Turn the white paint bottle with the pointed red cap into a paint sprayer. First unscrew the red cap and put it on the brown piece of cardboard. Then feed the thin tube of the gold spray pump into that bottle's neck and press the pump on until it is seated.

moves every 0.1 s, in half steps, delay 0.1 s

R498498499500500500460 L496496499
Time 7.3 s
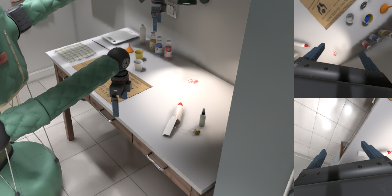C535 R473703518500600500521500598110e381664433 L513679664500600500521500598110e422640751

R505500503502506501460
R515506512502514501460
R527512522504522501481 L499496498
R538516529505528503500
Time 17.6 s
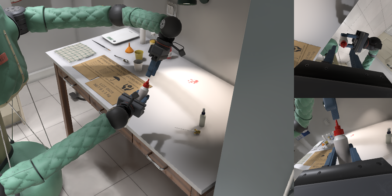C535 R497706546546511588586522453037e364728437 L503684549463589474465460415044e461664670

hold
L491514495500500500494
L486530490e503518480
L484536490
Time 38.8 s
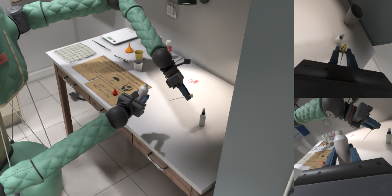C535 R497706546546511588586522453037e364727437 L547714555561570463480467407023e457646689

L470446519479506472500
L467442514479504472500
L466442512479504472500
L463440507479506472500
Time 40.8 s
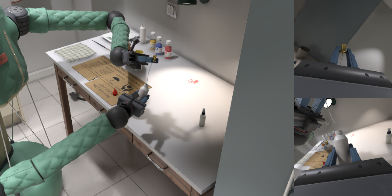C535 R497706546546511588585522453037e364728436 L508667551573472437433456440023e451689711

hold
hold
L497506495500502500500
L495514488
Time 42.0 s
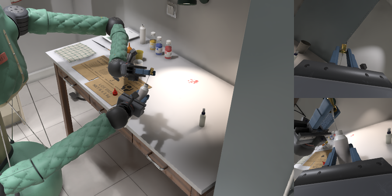C535 R497706546546511588585522453037e364727437 L505683547572473437432456441023e450701707

L485530494
L488522497
L494510500
hold
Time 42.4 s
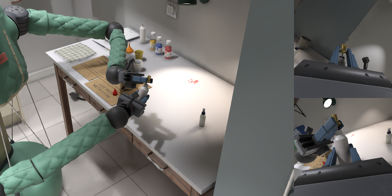C535 R497706546546511588586522453037e364727437 L502690546572473437432456441023e449705706

hold
hold
hold
L499500498
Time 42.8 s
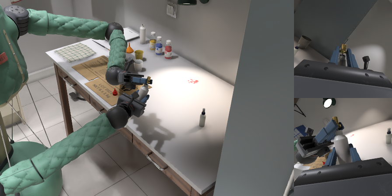C535 R497706546546511588585522453037e364727437 L502690546572473437432456441023e449705706

L497502495e505500489
L497504497e505500491
L496502499e502504494
L496502501e500508494
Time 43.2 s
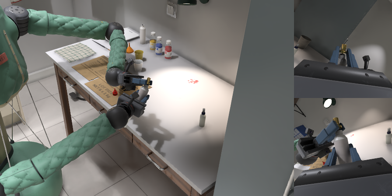C535 R497706546546511588585522453037e364727437 L502691545572473437432456441023e450705705

L496502501e500510494
L496504501e500510494
L496504501e500510494
Le500508494
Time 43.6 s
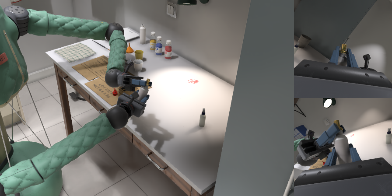C535 R497706546546511588585522453037e364727437 L502692545573473437432456441023e449705705

hold
L498496501
L498496501502500501500
hold
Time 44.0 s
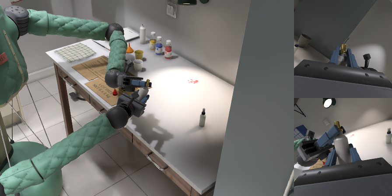C535 R497706546546511588585522453037e364727437 L501693544573473437432456441023e450705705

hold
L499498504498500499510
L499498502498500499505
hold
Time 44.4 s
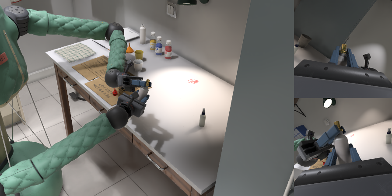C535 R497706546546511588585522453037e364727437 L502693544573473437432456441032e449706705

hold
L497494503502500501500
L499492504508506508500
L501490504517512515500
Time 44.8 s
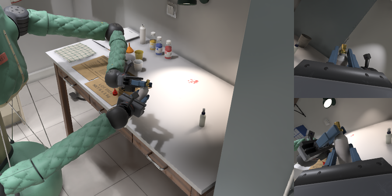C535 R497706546546511588585522453037e364727437 L502693544572475436432456441028e450703706

L503488505520514518500
L503486503520514520500
L502488501520514520500
L504490501520512518500
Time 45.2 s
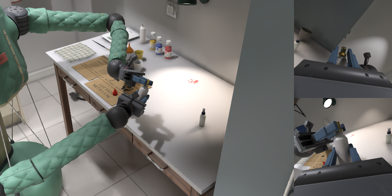C535 R496706546546511588585522453037e364727437 L502691545568492427432456441028e451690710

L502490501513508512500
hold
hold
R499496502500500500492 L499498502500500500488
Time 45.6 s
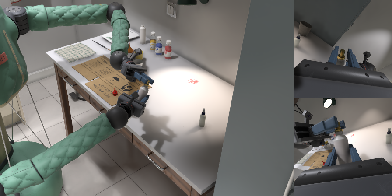C535 R497706546546511588586522453037e364727437 L503690544564505423433455441028e452677711

hold
hold
R498496501500500500504
hold
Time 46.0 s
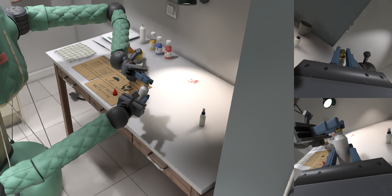C535 R497706546546510588586522453037e364727437 L503690544564505423433455441016e452677711

L496500501
L494504500
L494508500
L492512498
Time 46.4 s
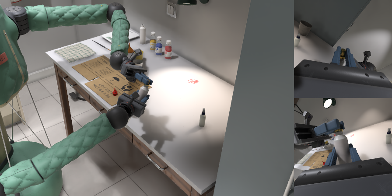C535 R497706546546510588586522453037e364728437 L503691544564505423433455441016e452678711

L489518495
R499490504 L487522494
L485526494
L485526494
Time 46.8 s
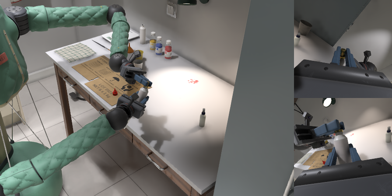C535 R496707545545511588585522453037e363728436 L502692544565504424433455441016e452680711

L485524494
hold
hold
L492508498503504503496
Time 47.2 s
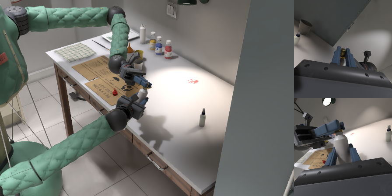C535 R496708545545512588586522453037e363728436 L502693543565503424433455441016e452682710

L498498501
L501490504
R502484509500500500500 L503486505
L503486505502502499497
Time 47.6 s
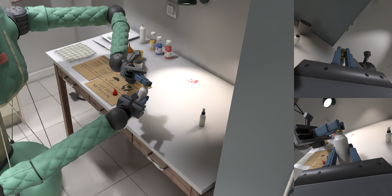C535 R496706546546510588585522453037e364727436 L503691544564504423433455441014e452679711

L501490502
L501490502
L503488503
R498500501
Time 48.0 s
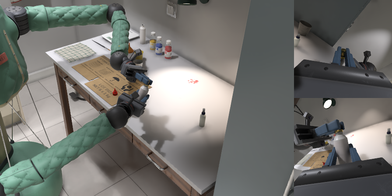C535 R497705546546510588585523453037e364727437 L503690544564504423432455442013e452678712

hold
hold
L498496501500500500500
hold
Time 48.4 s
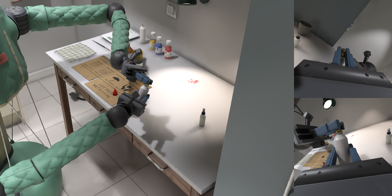C535 R497705546546510588585523453037e364727437 L503690544564504423432455442013e452678711

hold
hold
L498496501
hold
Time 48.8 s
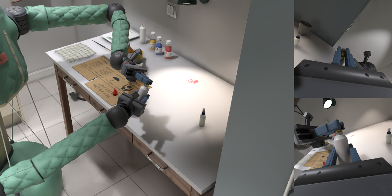C535 R497705546546510588585522453037e364727437 L503690544564504423432455441013e452678711

hold
hold
hold
L499496502500500500523
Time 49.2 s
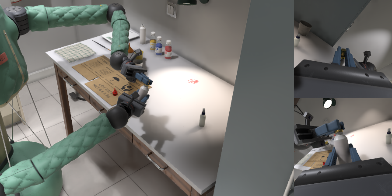C535 R497705546546510588585522453037e364727437 L503690544564504423432455441013e452678711

hold
hold
hold
L493494511
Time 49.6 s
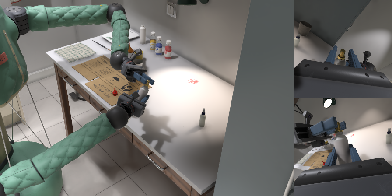C535 R497706546546511588585522453037e364727437 L503690544564504423432455441036e452678711

L483488526
R497496503500500500507 L470484544
L459484559
L454486562
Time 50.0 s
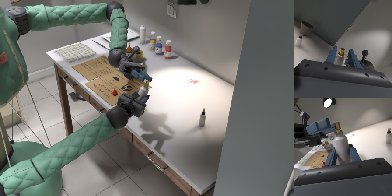C535 R496706546546511588586522453037e364727437 L498688551564505423432455441036e448676720

L455488560
L462490550
L474492536
L484494521
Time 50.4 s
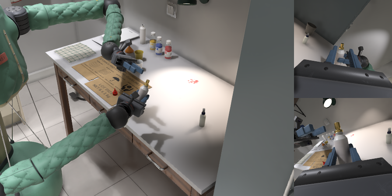C535 R496706546546511588585522453037e364727437 L490686562564504423432455441036e443676729

hold
R498496499 L498496501
hold
hold
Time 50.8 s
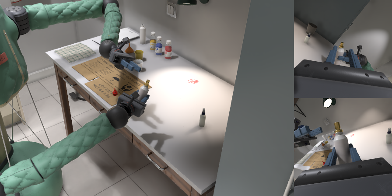C535 R497706546546511588585522453037e364727437 L489686564564505423432455441036e441675732

hold
hold
hold
hold
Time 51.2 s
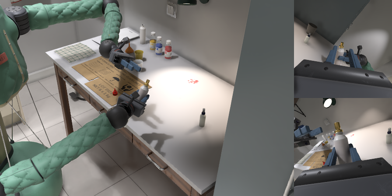C535 R497706546546511588586522453037e364727437 L489686564564504423432455441036e441675732

R506504510491498502500
R515512523482494504500
R523516537474492503500
R527522545467490506500
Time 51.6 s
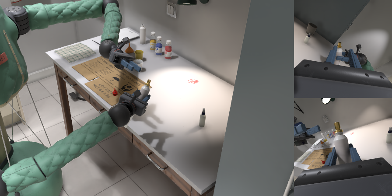C535 R499708550543519588587520454037e371722438 L489686564564505423432455441036e441675732

R529522547465490507500
R530522543465490507500
R530522541465490507500
R533524538465490507500
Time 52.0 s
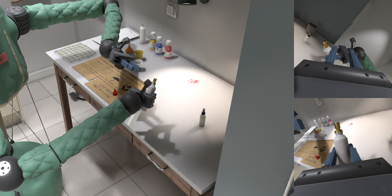C535 R506714559534543584589513457037e386710444 L489686564564504423432455441036e441675732

R535526532465490505500
R536528526465490505500
R541528523465490507500e572454563
R543530518465490507500e569456566
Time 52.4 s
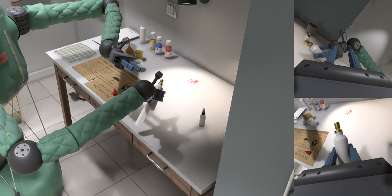C535 R515721566525565572592506462037e401700455 L489686564564504423432455441036e441675732

R544530512465490505500e568462572
R547532509467490506500e564466577
R553532504465490505500
R551534501465490505500
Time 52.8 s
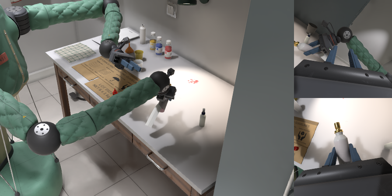C535 R526729569516582554595502469037e414691470 L489686565564504423432455441036e441675732

R552536499465488505500
R550536499467490506500
R537542500474494503500
R519548499485496500500
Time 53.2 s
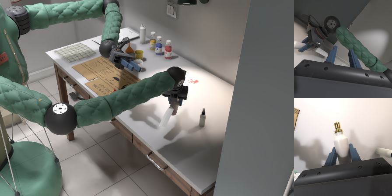C535 R537738569508594533597500476037e424686487 L489686565564504423432455441036e442675732

R507554498494498500500e514524541
R501552496e507526529
R498536499 L497498497
R496522501500500500510
